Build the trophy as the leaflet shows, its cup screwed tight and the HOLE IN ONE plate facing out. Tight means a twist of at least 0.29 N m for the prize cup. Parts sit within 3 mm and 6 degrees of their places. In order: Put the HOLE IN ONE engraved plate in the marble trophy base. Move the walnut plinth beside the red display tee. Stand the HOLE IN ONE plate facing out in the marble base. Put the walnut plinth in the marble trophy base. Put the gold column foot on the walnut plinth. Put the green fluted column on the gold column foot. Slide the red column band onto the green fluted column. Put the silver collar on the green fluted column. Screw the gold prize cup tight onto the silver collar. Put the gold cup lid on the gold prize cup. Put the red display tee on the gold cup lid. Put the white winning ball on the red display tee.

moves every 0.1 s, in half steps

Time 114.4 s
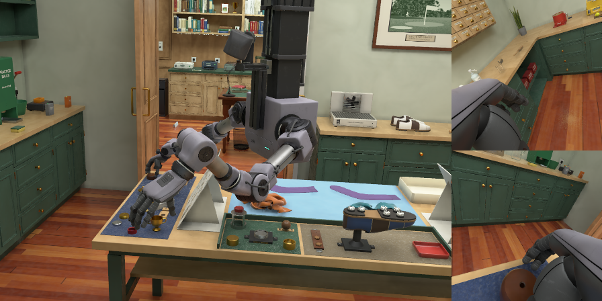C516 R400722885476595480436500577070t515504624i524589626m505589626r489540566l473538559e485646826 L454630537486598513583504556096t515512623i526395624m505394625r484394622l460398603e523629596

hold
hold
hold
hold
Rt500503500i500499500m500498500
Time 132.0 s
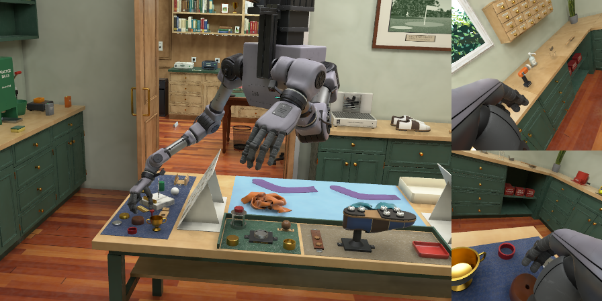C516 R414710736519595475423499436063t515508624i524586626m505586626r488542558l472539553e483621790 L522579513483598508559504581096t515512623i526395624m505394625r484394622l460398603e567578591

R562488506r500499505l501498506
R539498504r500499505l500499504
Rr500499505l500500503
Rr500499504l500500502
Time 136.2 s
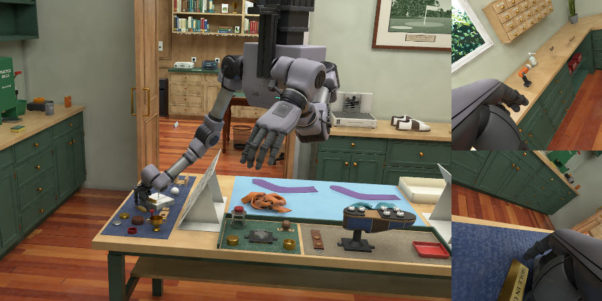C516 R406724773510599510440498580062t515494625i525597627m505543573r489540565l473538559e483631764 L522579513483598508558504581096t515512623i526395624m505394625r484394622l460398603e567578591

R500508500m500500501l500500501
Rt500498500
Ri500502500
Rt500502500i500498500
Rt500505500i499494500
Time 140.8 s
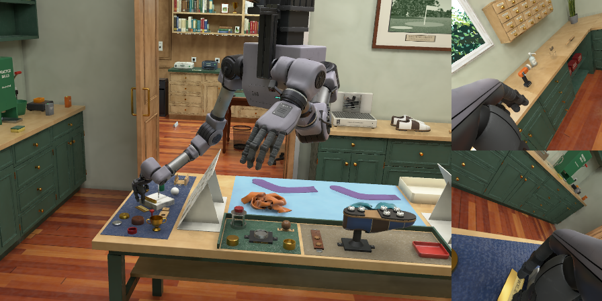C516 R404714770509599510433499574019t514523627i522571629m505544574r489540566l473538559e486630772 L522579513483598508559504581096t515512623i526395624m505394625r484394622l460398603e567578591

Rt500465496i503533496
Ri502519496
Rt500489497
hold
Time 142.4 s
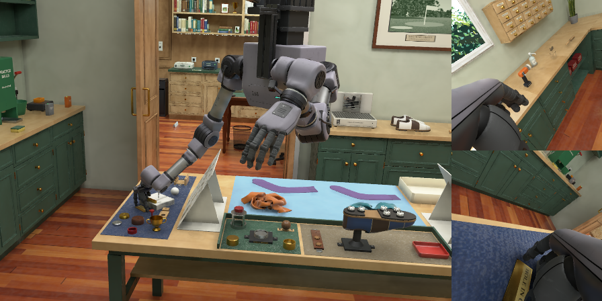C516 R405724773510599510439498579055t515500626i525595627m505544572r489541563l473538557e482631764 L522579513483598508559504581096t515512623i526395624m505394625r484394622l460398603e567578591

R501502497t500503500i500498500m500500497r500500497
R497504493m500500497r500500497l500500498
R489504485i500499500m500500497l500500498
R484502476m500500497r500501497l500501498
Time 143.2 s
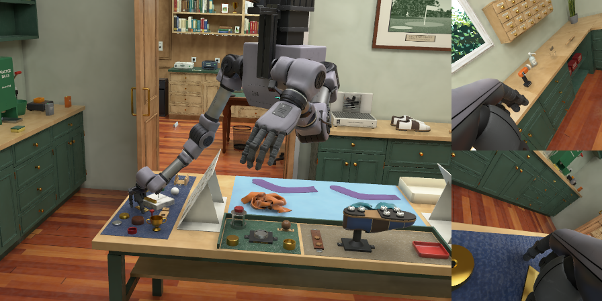C516 R400724768510599510439499579054t514501625i525596627m505544567r488542559l473539554e477629757 L522579513483598508558504581096t515512623i526395624m505394625r484394622l460398603e567578591

Rm500500501l500500501
R501502497
Rr500500501
R502502499
R507496506t501498500i500501500m500500502r500499502l500500501
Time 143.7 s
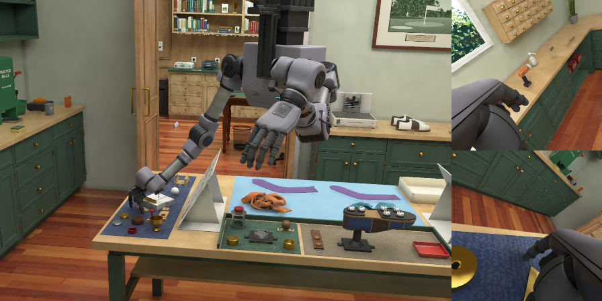C516 R400724768510599510439499579054t514501625i525596627m505544567r488541560l473539554e476629756 L522579513483598508559504581096t515512623i526395624m505394625r484394622l460398603e567578591

R512492512t501493499i501504499m500500505r500499504l500499503
R516494519t500490499i500506499m500500506r500499505l500499505
R516498524m500500505r500499504
R517502523
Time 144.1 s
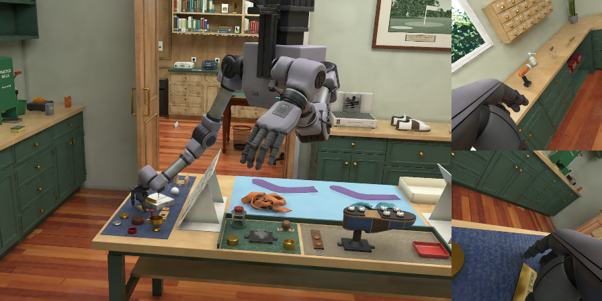C516 R403723771510599510439499579065t515493624i526601626m505544573r489540565l473538559e480630762 L522579513483598508559504581096t515512623i526395624m505394625r484394622l460398603e567578591

R516504519r500500501
R510504511
R502502504
hold
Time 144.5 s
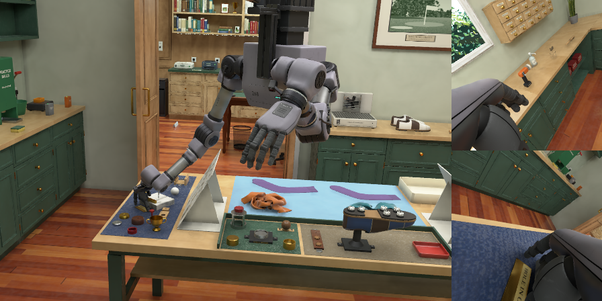C516 R405724774510599510439499579067t515491624i526602626m505544574r489540566l473538560e482631764 L522579513483598508558504581096t515512623i526395624m505394625r484394622l460398603e567578591

hold
Rt500503501i500499500
Rt500507501i499496500
Rt500506500
Ri499496500
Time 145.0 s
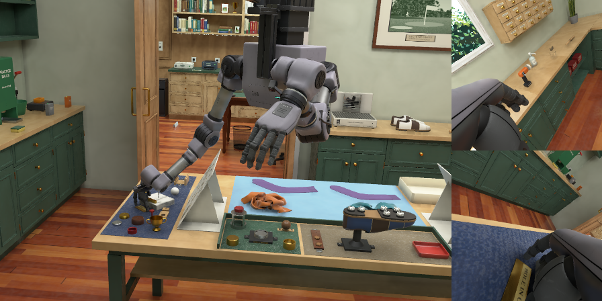C516 R405724774510599510439499579058t515498625i525597626m505544574r489540566l473538560e482631764 L522579513483598508559504581096t515512623i526395624m505394625r484394622l460398603e567578591

Rt500503500i499496500
Rt500505500i499496500
Rt500505500i499496500
Ri500496500
Rt500504496i500496499
Rt500505495i500496498
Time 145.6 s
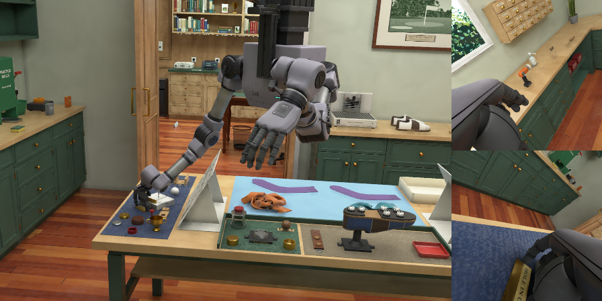C516 R405724774510599510439499579046t515505623i524589625m505544574r489540566l473538560e482631764 L522579513483598508559504581096t515512623i526395624m505394625r484394622l460398603e567578591

Rt500505493i500495495
Rt500504493i500495493
Rt500504493i500496493
Rt500505493i500496493
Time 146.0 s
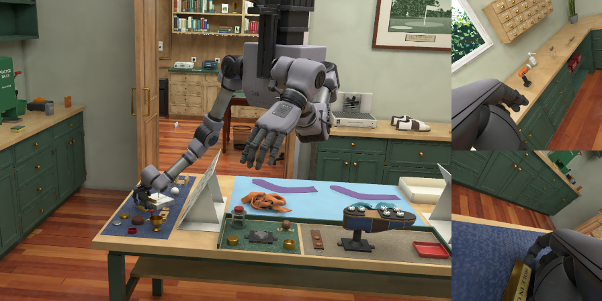C516 R405724774510599510439499579037t515511614i524583617m505544574r489540566l473538560e482631764 L522579513483598508559504581096t515512623i526395624m505394625r484394622l460398603e567578591

Rt500505493i500496493
Rt500505495i500496493
Rt500505498i500496496
Rt500504500i500495498
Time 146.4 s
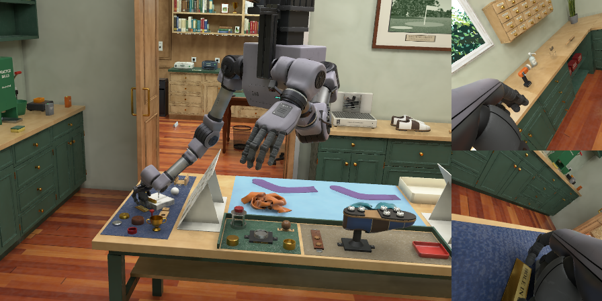C516 R405724774510599510439499579028t515517608i524577610m505544574r489540566l473538560e482631764 L522579513483598508559504581096t515512623i526395624m505394625r484394622l460398603e567578591

Rt500505500i499495499
Rt500506500i499495500
Rt500504500i499495500
Ri499495500
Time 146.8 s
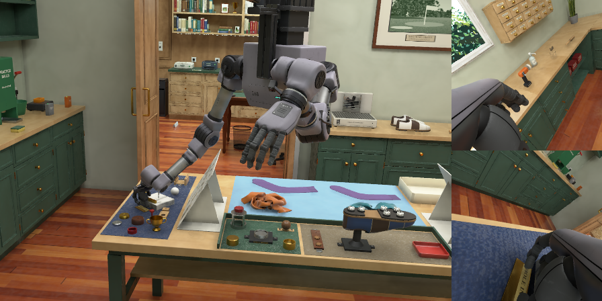C516 R405724774510599510439499579019t515523609i523571610m505544574r489540566l473538560e482631764 L522579513483598508559504581096t515512623i526395624m505394625r484394622l460398603e567578591

Rt500501500i499495500
Rt500501500i500495500
Rt500502500i500495500
Rt500503500i500495500
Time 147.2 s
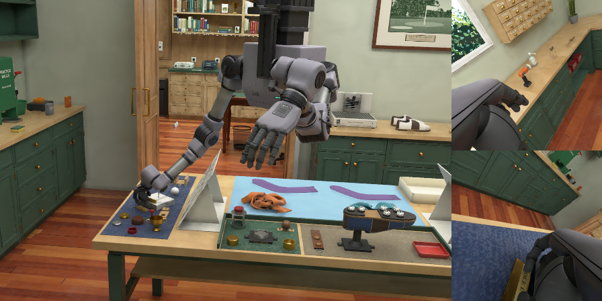C516 R405724774510599510439499579014t516525609i522564610m505544574r489540566l473538560e482631764 L522579513483598508559504581096t515512623i526395624m505394625r484394622l460398603e567578591

Rt500503500i500495500
Rt500503500i500495500
Rt500503500i500495500
Rt500504500i500495500
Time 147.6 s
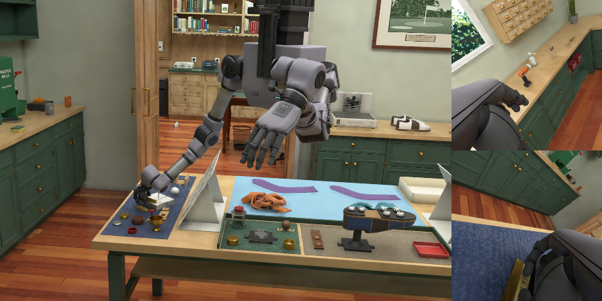C516 R405724774510599510439499579008t516529609i522558610m505544574r489540566l473538560e482631764 L522579513483598508559504581096t515512623i526395624m505394625r484394622l460398603e567578591

Rt500504500i500495500
Rt500504500i500495500
Rt500504500i500495500
Rt500504500i500495500
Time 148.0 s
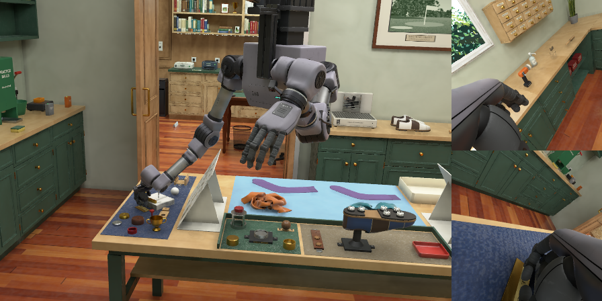C516 R405724774510599510439499579000t516533609i521552610m505544574r489540566l473538560e482631764 L522579513483598508559504581096t515512623i526395624m505394625r484394622l460398603e567578591

Rt500505500
Rt500505500
Rt500505500
Rt500505499
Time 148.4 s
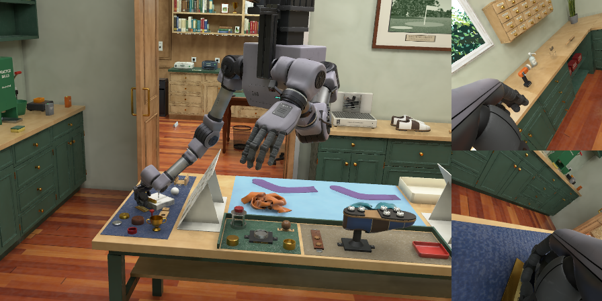C516 R405724774510599510439499579000t516538609i521550610m505544574r489540566l473538560e482631764 L522579513483598508559504581096t515512623i526395624m505394625r484394622l460398603e567578591

Rt500505499
Rt501503498i500497498m500500499l500500499
Rm500500497r500500497l500500498
Rt501502498
Rt500498503i500502503l500500498
Rt499488511i501521515l500500499
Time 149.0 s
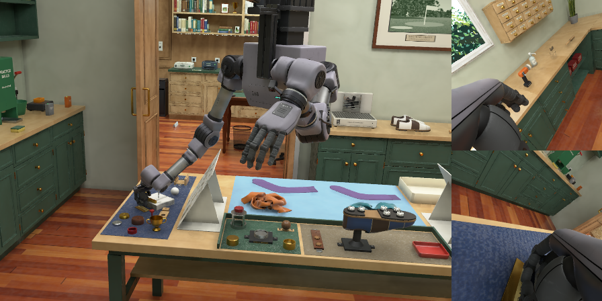C516 R405724774510599510439499579000t515539609i521550610m505544571r489540563l473538557e482631764 L522579513483598508559504581096t515512623i526395624m505394625r484394622l460398603e567578591

Rt497468516i504542517m500500502r500500501l500500501
Rt500456512i504548510m500500503r500500503
Rt501462504l500500502
hold
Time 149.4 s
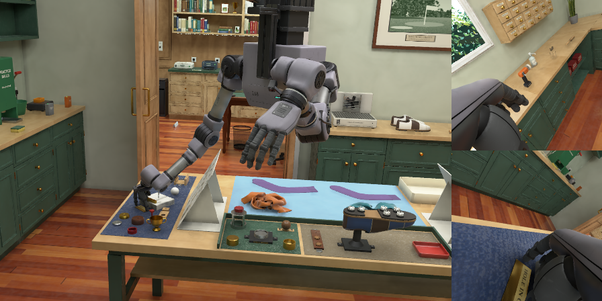C516 R405724774510599510439499579059t514498625i525599626m505544574r489540565l473538558e482631764 L522579513483598508559504581096t515512623i526395624m505394625r484394622l460398603e567578591

Rt501490498i501506498l500500501
hold
hold
hold
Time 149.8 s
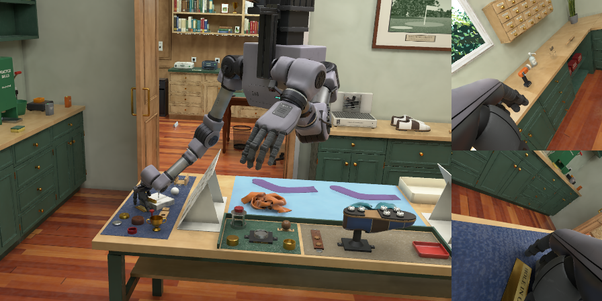C516 R405724774510599510439499579071t515488623i526605625m505544574r489540566l473538559e482631764 L522579513483598508558504581096t515512623i526395624m505394625r484394622l460398603e567578591

R500502500t499508501i499493501
R500506500t500509501i499491501
Rt500508501i499492501
Rt500506500i499494500
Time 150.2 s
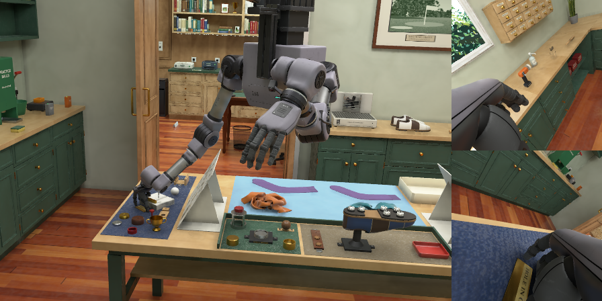C516 R405724774510599510439498579057t515498624i525596625m505544574r489540566l473538559e482630764 L522579513483598508559504581096t515512623i526395624m505394625r484394622l460398603e567578591

Rt500506500i500494500
Ri500494500
Rt500506500i499494500
Rt500507500i499493500
Ri499493500
Rt500501500i499493500
Rt501504501i500495501
Rt501508501i500492501m500500497r500500498l500500498
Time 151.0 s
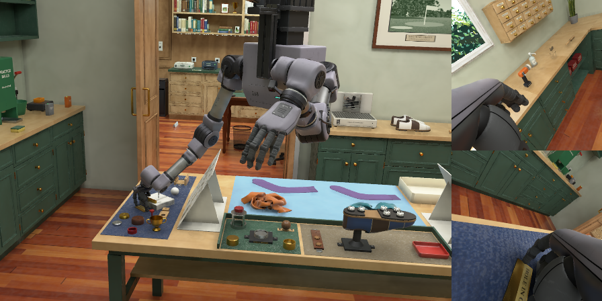C516 R405724774510599510439498579048t515504624i524589625m505544574r489540566l473538559e482630764 L522579513483598508559504581096t515512623i526395624m505394625r484394622l460398603e567578591

Rr500500497
Rm500500497l500500497
Rm500500497r500500497
Rt501504500i500495500m500500497r500500497l500500498
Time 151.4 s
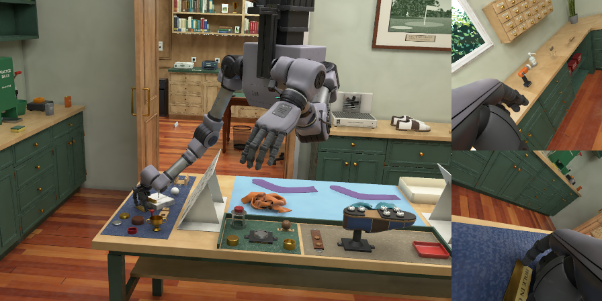C516 R405724774510599510439498579041t515509625i524585626m505544570r489540562l473538556e482630764 L522579513483598508559504581096t515512623i526395624m505394625r484394622l460398603e567578591

R504506498l500500498
R500506496t501502500i500497500m500499500r500501500l500500499
R498506492500502500500t500499500i500501500m500500503r500500503l500500502
R494506487t500497500i500502500m500500505r500500505l500500504
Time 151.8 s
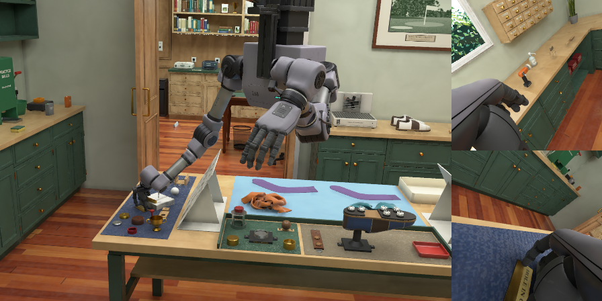C516 R404724773510599510440498580040t514509625i524584626m505543571r489540563l473538556e481630763 L522579513483598508559504581096t515512623i526395624m505394625r484394622l460398603e567578591

R493506486t501497500i500503500l500500504
Rt502497500i500503500m500500503
Rt502497500r500500501
Rt503497500i500502500
hold
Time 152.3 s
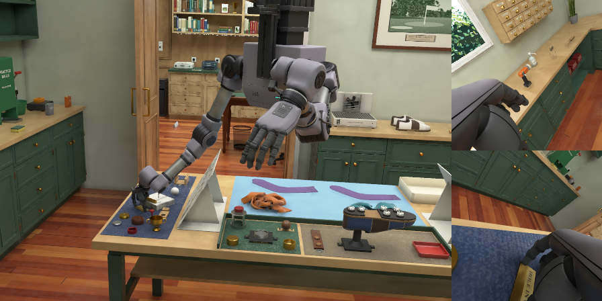C516 R403724772510599510440498580043t514507624i524586625m505543574r489540566l473538559e480630761 L522579513483598508559504581096t515512623i526395624m505394625r484394622l460398603e567578591

R500504496
R501498497
R502490499502496499500t502499500
R502484510511482495500t501499500i500499501
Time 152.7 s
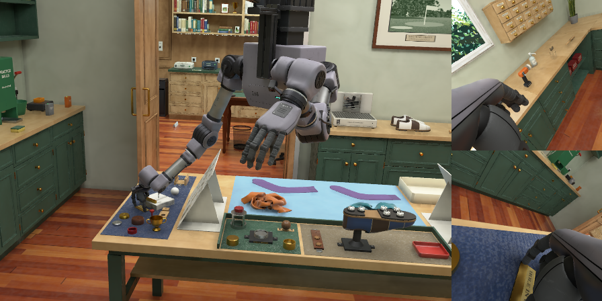C516 R404723771510599510439498579046t516505624i524587625m505543574r489540566l473538559e481630762 L522579513483598508558504581096t515512623i526395624m505394625r484394622l460398603e567578591

R501482522522468494500t499505500i499493500m500500498r500500499l500500499
R506486526527472496500m500500497r500500497l500500497
R510492526526484499500t499501500i500501500m500500501r500500501l500500501
R509500518518494500500m500500502r500500501l500500501
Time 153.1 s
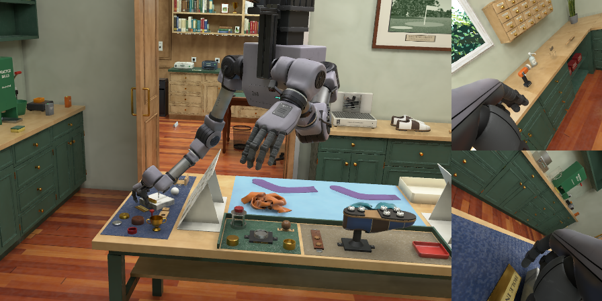C516 R405720777510595529426488566039t515509625i524582626m505543572r489540564l473538558e484631765 L522579513483598508559504581096t515512623i526395624m505394625r484394622l460398603e567578591

R507506514510496502500m500500502l500500502
R504510509504498500500
R504512505
R500512500
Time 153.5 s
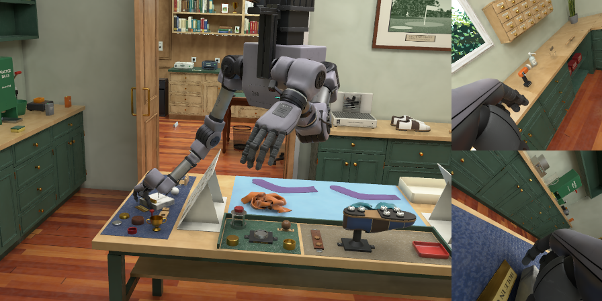C516 R406722779509594534425484564044t515506625i524586626m505543574r489540566l473538560e484631763 L522579513483598508558504581096t515512623i526395624m505394625r484394622l460398603e567578591

R500512500
R500508500
hold
R504506500
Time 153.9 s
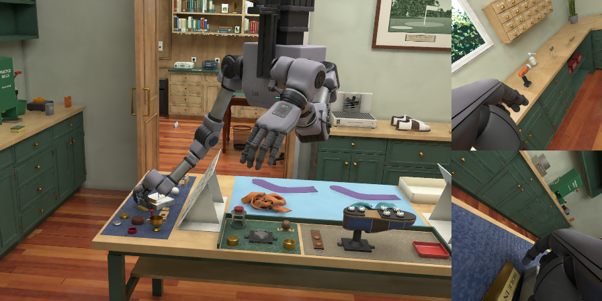C516 R405723779509594533425485564045t514505624i524586626m505543574r489540566l473538560e483631762 L522579513483598508559504581096t515512623i526395624m505394625r484394622l460398603e567578591

R503506501t502501500
R497506499497496504500
R490504498494492507500t503502500
R484504499492490511500
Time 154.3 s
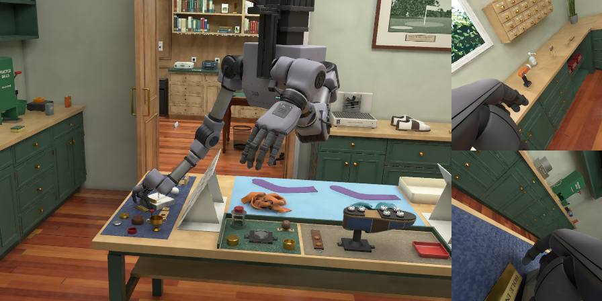C516 R404723779506595531423485562047t511503624i524586626m505543574r489540566l473538560e483631763 L522579513483598508559504581096t515512623i526395624m505394625r484394622l460398603e567578591

R479502497490490511500t506504501
R474502497488488512500t507505501
R471502496486488513500t508506501
R471504496486486513500t508507501
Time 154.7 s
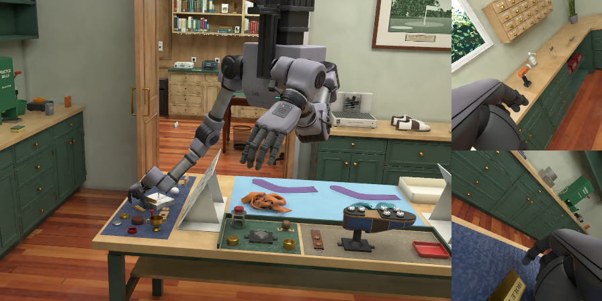C516 R398723778497598522419485556047t512503624i524586626m505543574r489540566l473538560e483630767 L522579513483598508559504581096t515512623i526395624m505394625r484394622l460398603e567578591

R471504496486486513500t508508501
R474504497485488511500
R476504496487490510500t508509501
R485504496491494509500t508510501
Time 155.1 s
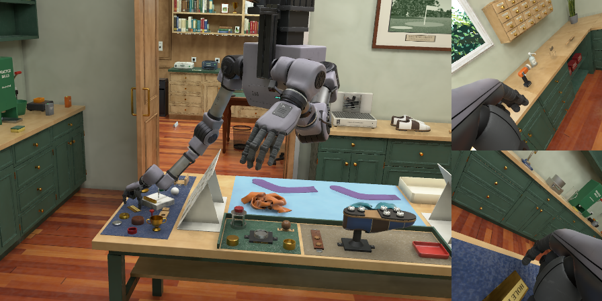C516 R392723777491599512415486550047t515503624i524586626m505543574r489540566l473538560e481629769 L522579513483598508559504581096t515512623i526395624m505394625r484394622l460398603e567578591

hold
Rt506510501
hold
R501502497
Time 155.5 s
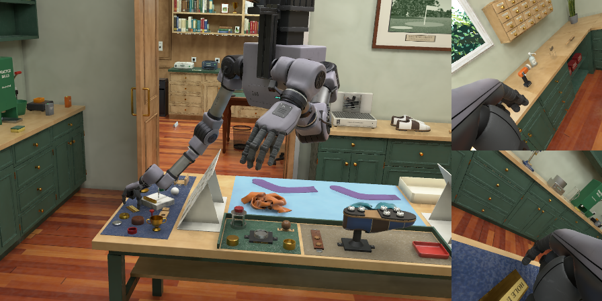C516 R392723777490599510414487550044t516505625i524586626m505543574r489540566l473538560e481629770 L522579513483598508559504581096t515512623i526395624m505394625r484394622l460398603e567578591

R499486498t505509500
R500470500t503508500
R499458503t498500500
R501460502t495494500
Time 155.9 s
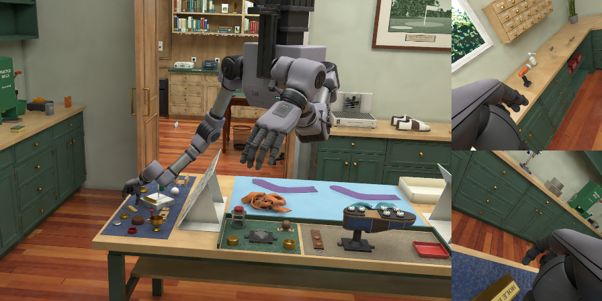C516 R392717777489599511415485550037t519513625i524586626m505543574r489540566l473538560e484629775 L522579513483598508559504581096t515512623i526395624m505394625r484394622l460398603e567578591

R499476498t495493500
hold
hold
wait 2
Rt500497500i500503500
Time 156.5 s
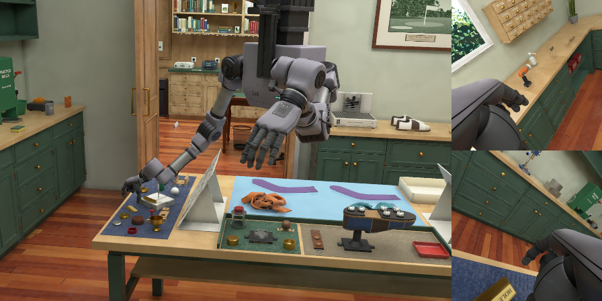C516 R392715777489599511415485550043t515507625i524586626m505543574r489540566l473538560e485628778 L522579513483598508558504581096t515512623i526395624m505394625r484394622l460398603e567578591

Rt500492500i501508500
Rt500489500i501515500
Rt500489500i501515499
Rt500490499
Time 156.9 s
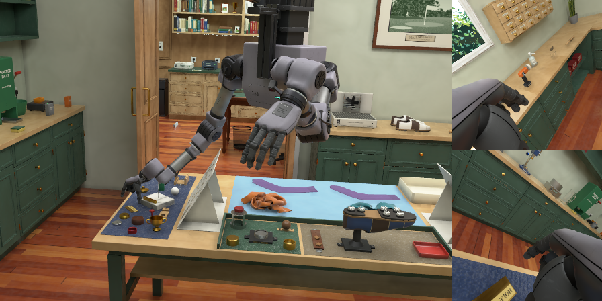C516 R392715777489599511415485550062t515496625i525601626m505543574r489540566l473538560e485628778 L522579513483598508558504581096t515512623i526395624m505394625r484394622l460398603e567578591

Rt500492498
hold
Ri500501500
hold
hold
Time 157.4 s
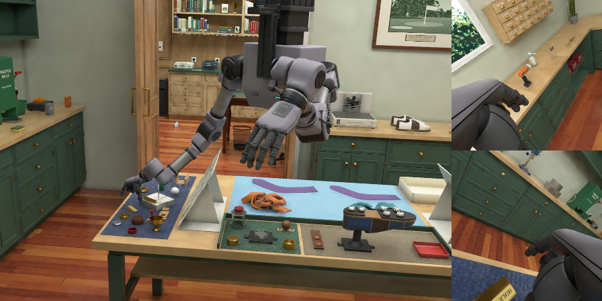C516 R392715777489599511415485550071t515488623i526605625m505543574r489540566l473538560e485628778 L522579513483598508559504581096t515512623i526395624m505394625r484394622l460398603e567578591

R500480500499484498500t500506501i500498500
R499458498498466496500t500509501i499496501
R500440500497448493500t500512501i499493501
R498434496494438492500t500511499i499493499
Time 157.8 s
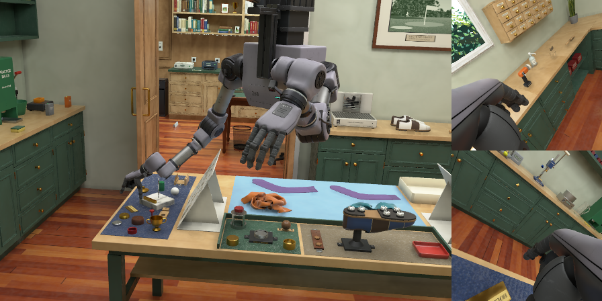C516 R392708776489599507406488531058t515497624i525596627m505543574r489540566l473538560e488624789 L522579513483598508559504581096t515512623i526395624m505394625r484394622l460398603e567578591

R497428495495446494500t500511494i499495498
R499432494497460495500t500511489i500497498
R501458493498478496500t500510486i500496497
R500486496t500504493i499493493
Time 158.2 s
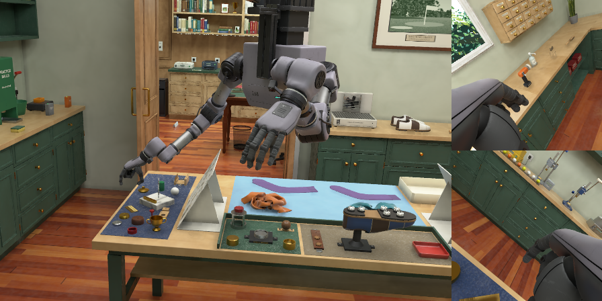C516 R392695775492600503400492502040t515512614i524590625m505543574r489540566l473538560e486612805 L522579513483598508559504581096t515512623i526395624m505394625r484394622l460398603e567578591

Rt500504494i499491489
Rt500503497i499491486
Rt500502499i500499501
Rt500505499i500498502m500500497r500500498l500500498
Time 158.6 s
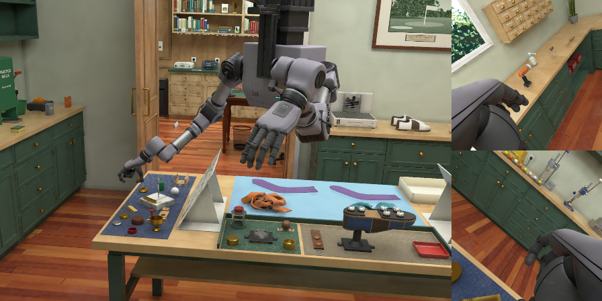C516 R392695774492600502400492502030t515516609i524579613m505543574r489540566l473538560e486612805 L522579513483598508558504581096t515512623i526395624m505394625r484394622l460398603e567578591

R500504500t500500499i500498497m500501500r500500501l500500501 L500504500
R500514500t500501499i500497496m500501500r500500501l500500501e500514500 L500514500e500514500
R500530500t500502499i500497496m500500499r500500498l500500499e499530503 L500530500e500530500
R501546502t500499500i500501498m500500501r500500501l500500499e500546500 L500546500e500546500
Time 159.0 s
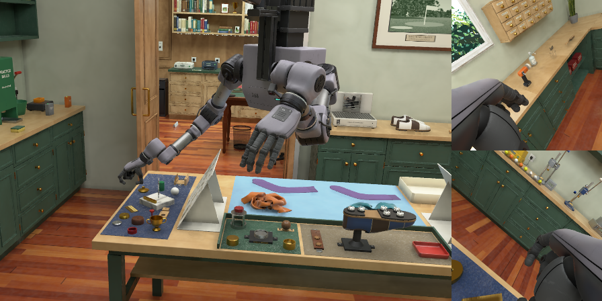C516 R392698774492600502400492502028t515518608i524577613m505544573r489540566l473538560e486615805 L522582513483598508558504581096t515512623i526395624m505394625r484394622l460398603e567581591

R501554502i500499497r500500501l500500499e501552493 L500554500e503550501
R500554500l500500501e503550492 L500554500e503550501
R500546500e501546497 L500546500e502546499
R500540500e498540501 L500538500e500540500
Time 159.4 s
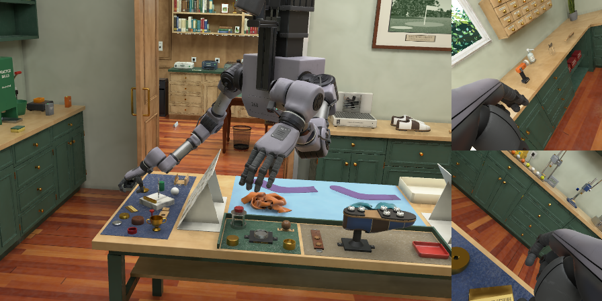C516 R392709775492600502400492502029t515517608i524576610m505544575r489540567l473538559e486625803 L522593513483598508559504581096t515512623i526395624m505394625r484394622l460398603e567591591

R500540500e500542500 L500540500e500542500
R500542500e500542500 L500542500e500542500
R500540500e499540503 L500540500e500540500
R500532500e497534508 L500532500e497536499
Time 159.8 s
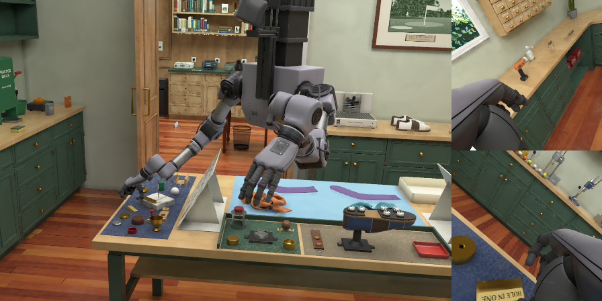C516 R392718775492600502400492502029t515517608i524576610m505544575r489540567l473538559e486634804 L522602513483598508558504581096t515512623i526395624m505394625r484394622l460398603e567600591

R500516500e496520511 L500516500e496520497
hold
hold
hold
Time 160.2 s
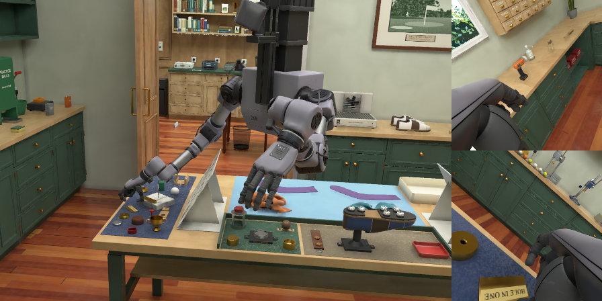C516 R392719775492600502400492502029t515517608i524576610m505544575r489540567l473538559e486636805 L522604513483598508558504581096t515512623i526395624m505394625r484394622l460398603e567603591

hold
R500500500500480496500
R499500498499462494500
R497500499498448492500
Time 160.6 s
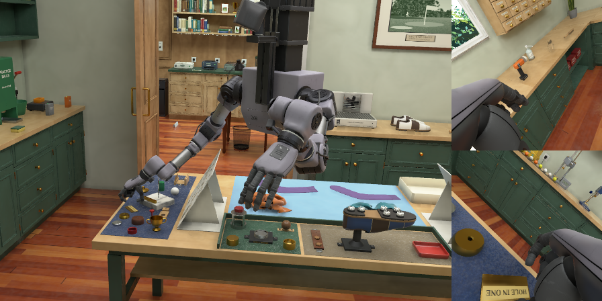C516 R392720774494600501401494488029t515517608i524576610m505544575r489540567l473538559e485634807 L522604513483598508559504581096t515512623i526395624m505394625r484394622l460398603e567603591

R499502498500446491500
R497500495501452493500
R498498490501460493500
R500500491500476496500
